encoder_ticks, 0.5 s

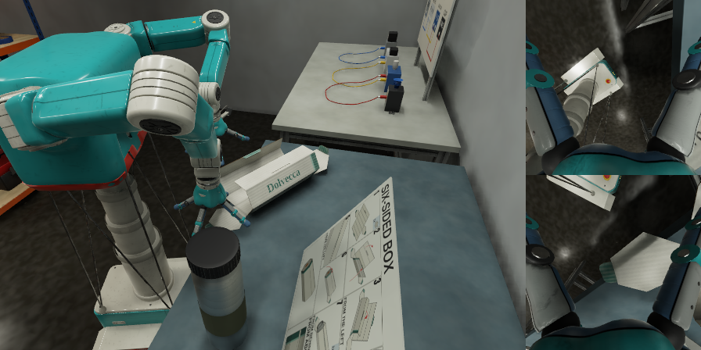R joints 104 47 -127 123 85 -45 111, 333 -212 815, -5 -6 -100, 94 -35 -3, 126, tips 0 -105 99, 103 0 101, 0 104 100, -104 0 100. L joints 92 36 -99 119 -100 71 113, 339 102 846, 6 8 -99, 98 17 7, 126, tips 0 105 99, 104 0 100, 0 -104 100, -104 0 100. Torso joints 428. Base. Camera 451 -826 1430, 3 80 -60, 100 -6 -2
3227,2578,606,3448,3014,1537,3314,126,0,-105,99,103,0,101,0,104,100,-104,0,100,3096,2455,922,3402,913,2852,3334,126,0,105,99,104,0,100,0,-104,100,-104,0,100,428,0,0,2048

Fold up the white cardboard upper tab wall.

3216,2601,606,3495,3004,1538,2881,126,0,-106,98,106,0,98,0,105,99,-106,0,98,3082,2325,878,3353,798,2862,3446,126,0,105,99,105,0,99,0,-105,99,-106,0,99,429,0,0,2048
